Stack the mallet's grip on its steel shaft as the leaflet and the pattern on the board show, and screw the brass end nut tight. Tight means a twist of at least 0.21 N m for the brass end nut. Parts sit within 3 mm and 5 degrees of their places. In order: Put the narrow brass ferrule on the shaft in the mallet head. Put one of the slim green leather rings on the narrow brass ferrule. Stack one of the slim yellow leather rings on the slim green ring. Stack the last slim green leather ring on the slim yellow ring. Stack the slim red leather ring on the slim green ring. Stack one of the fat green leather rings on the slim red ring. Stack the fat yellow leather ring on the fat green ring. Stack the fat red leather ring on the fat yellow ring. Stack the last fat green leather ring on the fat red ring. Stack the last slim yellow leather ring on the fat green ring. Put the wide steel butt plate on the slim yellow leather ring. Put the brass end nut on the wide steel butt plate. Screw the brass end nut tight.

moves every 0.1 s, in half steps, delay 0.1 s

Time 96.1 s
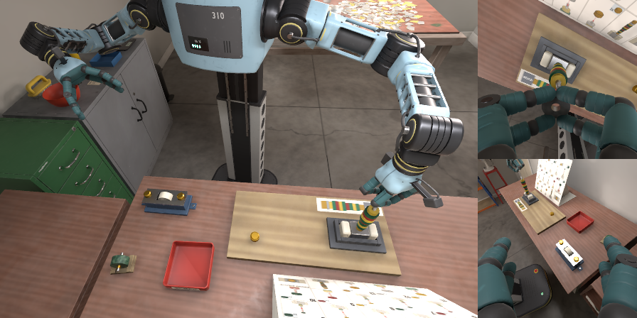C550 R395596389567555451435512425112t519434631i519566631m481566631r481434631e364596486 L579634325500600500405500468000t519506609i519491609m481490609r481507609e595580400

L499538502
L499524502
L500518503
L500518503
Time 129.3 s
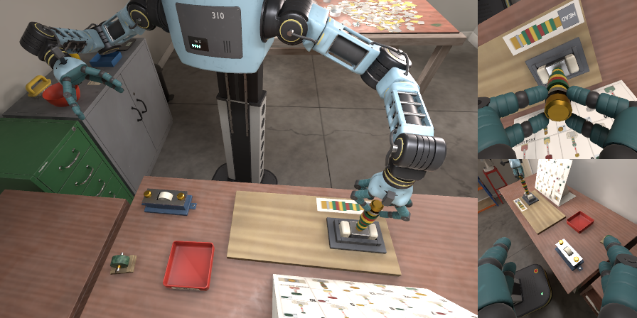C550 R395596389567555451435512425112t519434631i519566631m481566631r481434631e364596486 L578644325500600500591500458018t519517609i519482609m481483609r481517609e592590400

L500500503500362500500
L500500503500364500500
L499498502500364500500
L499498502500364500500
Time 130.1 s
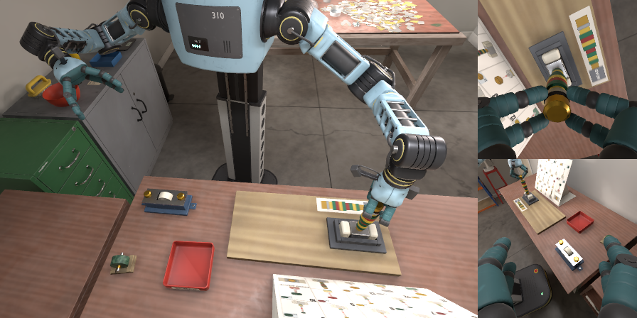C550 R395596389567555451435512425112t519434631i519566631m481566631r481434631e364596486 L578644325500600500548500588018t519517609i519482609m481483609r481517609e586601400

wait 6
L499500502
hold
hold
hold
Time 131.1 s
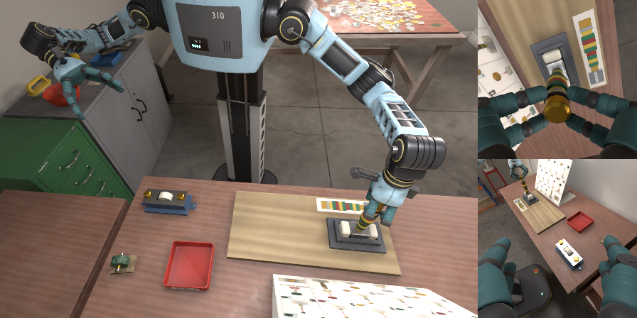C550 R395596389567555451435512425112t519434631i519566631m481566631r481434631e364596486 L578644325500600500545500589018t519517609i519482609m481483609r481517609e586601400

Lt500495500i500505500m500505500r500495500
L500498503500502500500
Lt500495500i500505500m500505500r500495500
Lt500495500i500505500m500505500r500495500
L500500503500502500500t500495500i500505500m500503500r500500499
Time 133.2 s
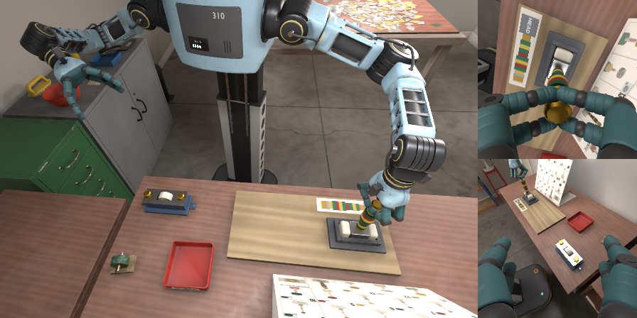C550 R395596389567555451435512425112t519434631i519566631m481566631r481434631e364596486 L579644325500600500511500401000t519505608i519493608m481493607r481508607e594585400

L497496503498638499500
L497496503498636499500
L499496504500636500500
L497498503500636500500
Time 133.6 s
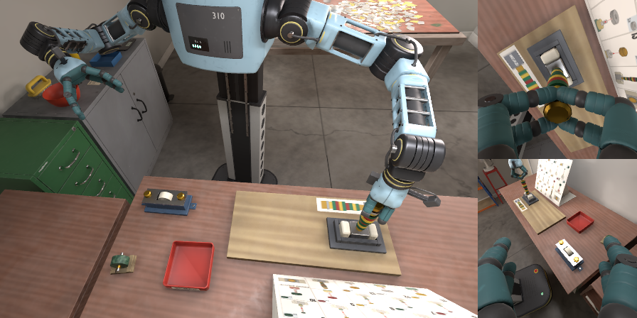C550 R395596389567555451435512425112t519434631i519566631m481566631r481434631e364596486 L579644325500600500435500424000t519505608i519493608m481493607r481508607e594582400

L497498503499638502500e503486500
L497496503499638502500
L499496504500638500500
L499496504500636500500
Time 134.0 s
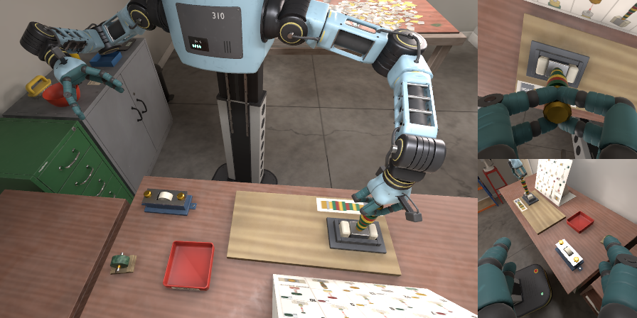C550 R395596389567555451435512425112t519434631i519566631m481566631r481434631e364596486 L579644325499600500400499496000t519505608i519493608m481493607r481508607e595579399

L499496504500636500500
L499496504500636500500e500496497
L499498504500638500500
L499498504499638502500
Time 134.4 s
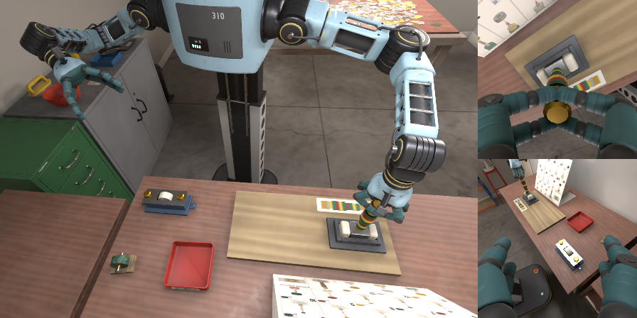C550 R395596389567555451435512425112t519434631i519566631m481566631r481434631e364596486 L579644325500600500428500570000t519505608i519493608m481493607r481508607e595576399

L499496504499630502500
L499496504500592500500
L500496503498548499500
hold
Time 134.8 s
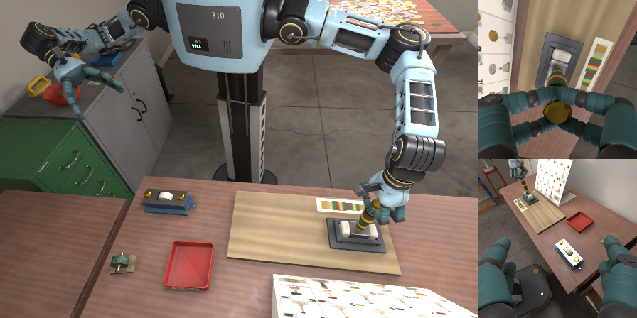C550 R395596389567555451435512425112t519434631i519566631m481566631r481434631e364596486 L578645325499600500488500599000t519505608i519493608m481494607r481508607e595575398

hold
L499496504500500500500
hold
hold
hold
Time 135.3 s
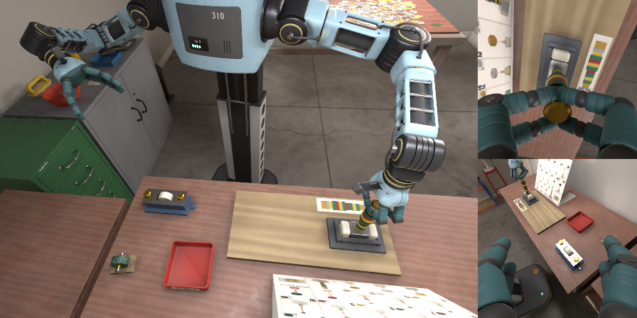C550 R395596389567555451435512425112t519434631i519566631m481566631r481434631e364596486 L578645325500600500492500600000t519505608i519493608m481494607r481508607e595575398

hold
hold
L499494504
hold
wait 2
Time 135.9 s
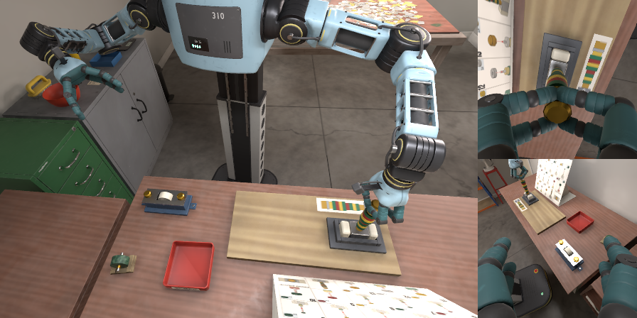C550 R395596389567555451435512425112t519434631i519566631m481566631r481434631e364596486 L578644325500600500491500600000t519505608i519493608m481494607r481508607e595575399

Lm500504497r500496497
L499496504500492500500t500500498i500503496m500501498r500499498
L499496504500454500500t500507500i500495499m500494500r500505500
L499496504500410500500t500511501i500490501m500490502r500508502
L499496504500378500500t500510501i500489501m500490502r500509502
L499496504500368500500t500507501i500490501m500492501r500508502
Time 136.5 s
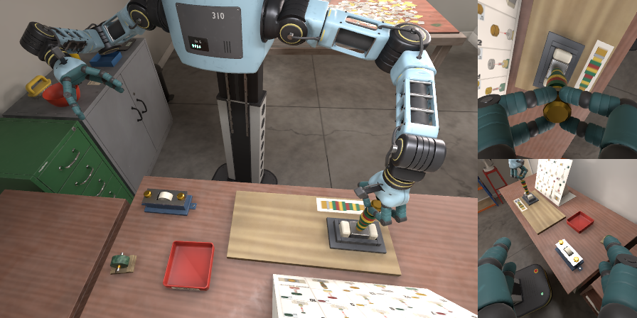C550 R395596389567555451435512425112t519434631i519566631m481566631r481434631e364596486 L578644325499600500469500595005t519511608i519490608m481489608r481511607e595575399

L500498503500364500500t500502501m500497501r500504501
L500500503500364500500i500499500r500501500e499514504
L500500503500362500500m500501500r500499500
L499498502500362500500i500502500
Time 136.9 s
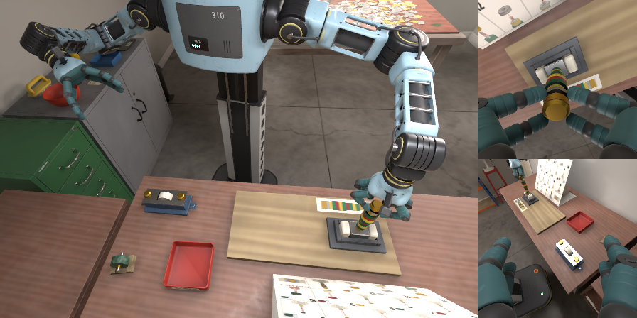C550 R395596389567555451435512425112t519434631i519566631m481566631r481434631e364596486 L578644325499600500410499544020t519517610i519481609m481482609r481518609e595577399

L499498502501362498500e496518499
L500498503501364498500t500500499
L499500504500364500500
L500500503500364500500
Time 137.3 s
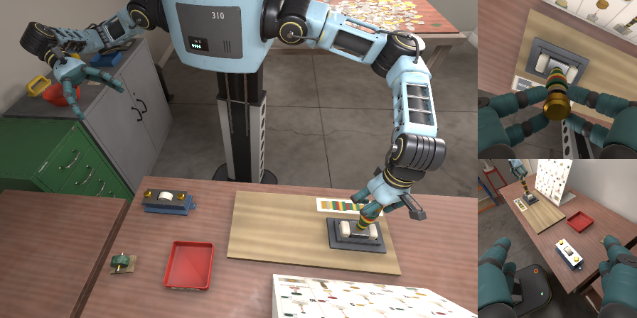C550 R395596389567555451435512425112t519434631i519566631m481566631r481434631e364596486 L578644325499600500406499465018t519517610i519483609m481483609r481517609e595580399

L499500504500362500500
L500498503501362498500
L500498503501364498500
L499498502500364500500e493524502
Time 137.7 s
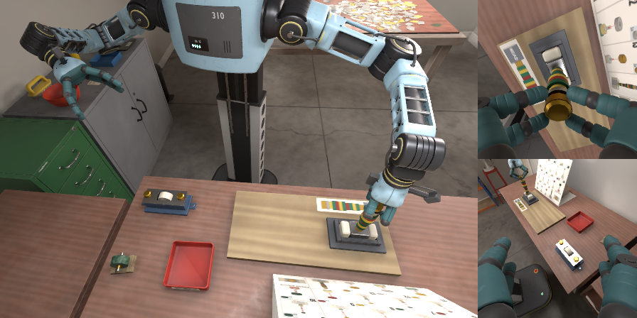C550 R395596389567555451435512425112t519434631i519566631m481566631r481434631e364596486 L578644325499600500462500408018t519517609i519483609m481483609r481517609e594583400

L499498502500364500500
L499498504500362500500
L500498503500362500500
L500498503500362500500
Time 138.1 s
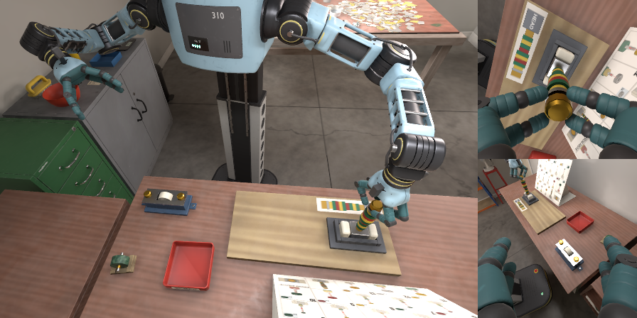C550 R395596389567555451435512425112t519434631i519566631m481566631r481434631e364596486 L578644325499600500541500409018t519517609i519483609m481483609r481517609e593587400

L499500502500364500500e487530500
L499500502502364501500
L499500502502364501500
L500500503503364500500
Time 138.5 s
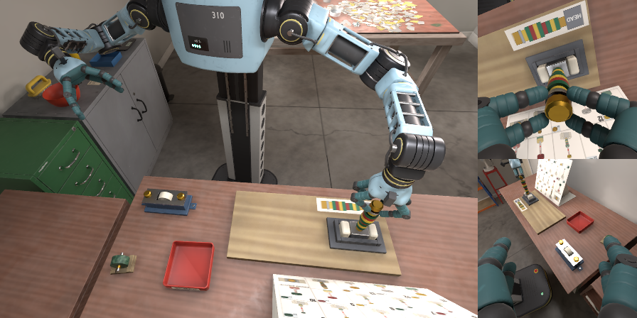C550 R395596389567555451435512425112t519434631i519566631m481566631r481434631e364596486 L578644325499600499595500468018t519517609i519483609m481483609r481517609e591591401

L500498503501364498500e483532499
L499498504500362500500
L500498503500362500500
L500500503500370500500
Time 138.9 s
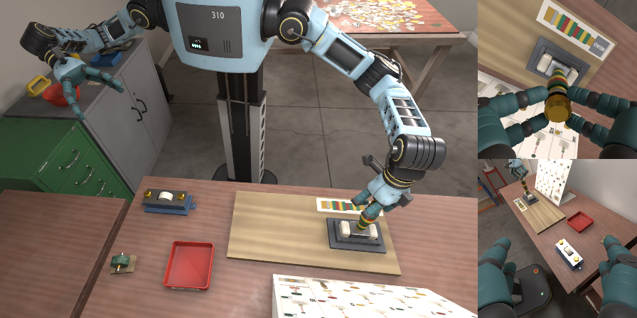C550 R395596389567555451435512425112t519434631i519566631m481566631r481434631e364596486 L578644325499600500583501556018t519517609i519483609m481483609r481517609e588598401

L500500503500408500500
hold
hold
hold
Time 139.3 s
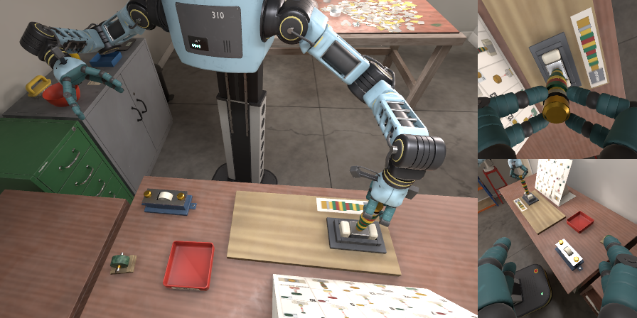C550 R395596389567555451435512425112t519434631i519566631m481566631r481434631e364596486 L578644325499600500547500588018t519517609i519483609m481483609r481517609e586601401

hold
L499498502500500500500
hold
Lt500495500i500505500m500505500r500495500
L502498501
L502498501500502500500i500505500m500505500r500495500
Lt500495500i500505500m500499500r500500499
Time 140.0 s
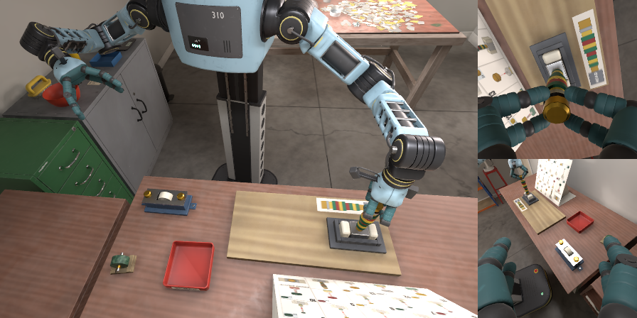C550 R395596389567555451435512425112t519434631i519566631m481566631r481434631e364596486 L578644325499600500546500589011t519514609i519486609m481485609r481514609e586601401

Lt500495500i500505500r500501499
L497498503500502500500t500495500i500505500r500501499
L499498504500526500500t500495500i500505500r500501500
L500498503498568499500i500505500
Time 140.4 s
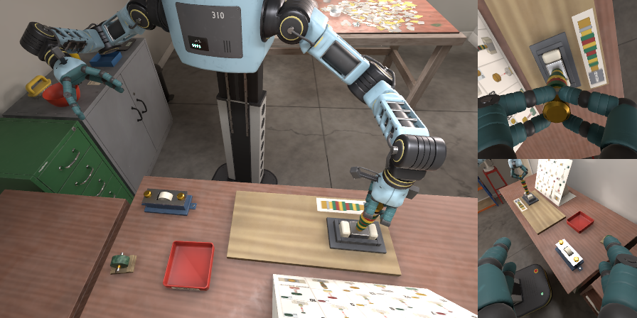C550 R395596389567555451435512425112t519434631i519566631m481566631r481434631e364596486 L578644325499600500546500589001t519508609i519491609m481485610r481514609e586600400

L500500503498608499500t500500499i500501499m500504498r500498499
L500500503500628500500t500498497i500505496m500508496r500493497e517472501
L500498503500634500500t500496497i500507494m500510495r500491496
L502498501500636500500t500495497i500507494m500508495r500491495
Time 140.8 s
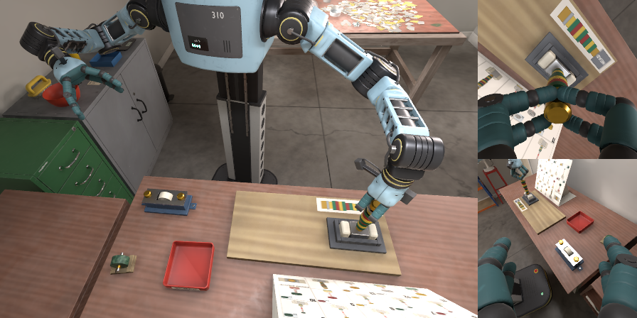C550 R395596389567555451435512425112t519434631i519566631m481566631r481434631e364596486 L578644325500600500584500554000t519506608i519493609m481487608r481513608e589597401

L499498502500638500500
L499498502500638500500m500506496
L497498503500636500500e511474499
L497498503499636502500
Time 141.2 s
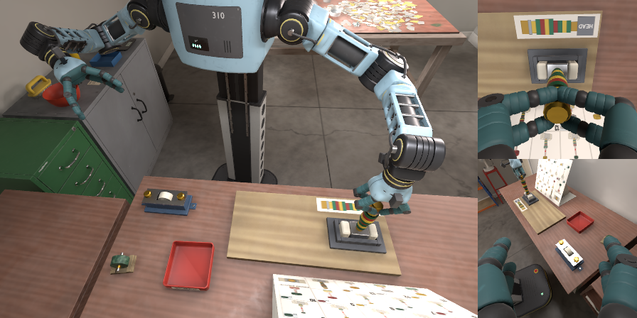C550 R395596389567555451435512425112t519434631i519566631m481566631r481434631e364596486 L579644325500600500597500476000t519505608i519494608m481490607r481511608e591591401

L497498503499636502500
L497498503500636500500
L497498503498636499500
L497498503498636499500e505480497
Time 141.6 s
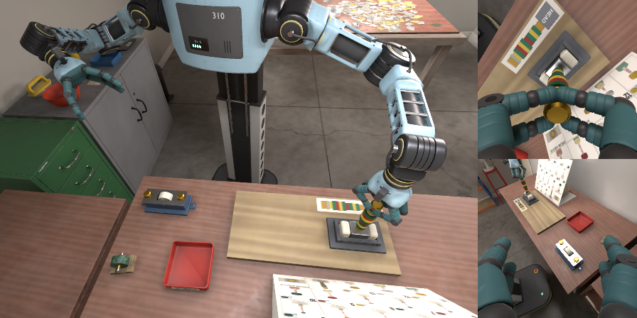C550 R395596389567555451435512425112t519434631i519566631m481566631r481434631e364596486 L579644325499600500549500413000t519505608i519494608m481490607r481511608e593587400

L497498503500638500500
L497498503500638500500
L497498503499636502500
L497498503499636502500r500494496
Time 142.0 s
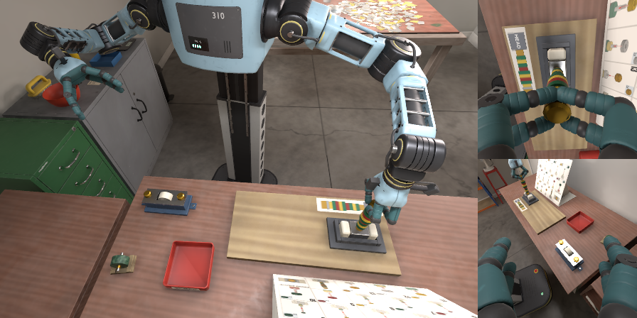C550 R395596389567555451435512425112t519434631i519566631m481566631r481434631e364596486 L579644325500600500470500404000t519505608i519494608m481490607r481511608e594583400

L496498505499636502500e503488500
L498498506498636499500
L499498504498636499500
L499498504498638499500
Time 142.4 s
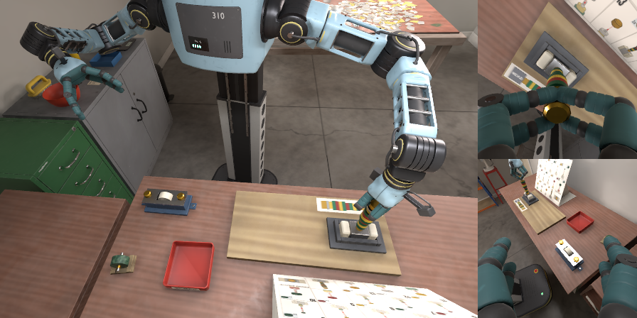C550 R395596389567555451435512425112t519434631i519566631m481566631r481434631e364596486 L578644325499600500410500455000t519505608i519494608m481490608r481511608e595580399

L497498503500638500500
L497498503500638500500
L500498503500636500500e500496497
L499498504500636500500
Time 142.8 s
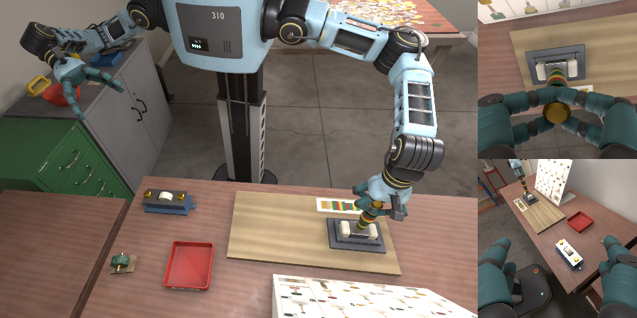C550 R395596389567555451435512425112t519434631i519566631m481566631r481434631e364596486 L578644325500600500406500535000t519505608i519494608m481490608r481511608e595577399

L499498504500612500500
L500498503500570500500
hold
hold
